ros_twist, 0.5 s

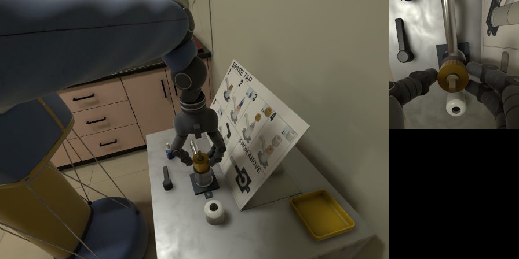R 728 -171 115, -1 0 -100, 99 11 -1, 41, tips 0 -36 176, 15 27 178, -15 27 178. Base. Camera 768 -581 561, -8 77 -63, 99 1 -12

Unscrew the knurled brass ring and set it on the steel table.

twist: {linear: {x: -0.001, y: 0.000, z: -0.001}, angular: {x: 0.00, y: 0.00, z: 0.00}}
gripper: {position: 0.022}
thumb: {thumb_x: 0.000, thumb_y: 0.037, thumb_z: -0.009}
index: {index_x: 0.000, index_y: -0.021, index_z: -0.008}
middle: {middle_x: 0.000, middle_y: -0.022, middle_z: -0.008}
cmd_vel: {linear: {x: 0.000, y: 0.000}, angular: {z: 0.000}}
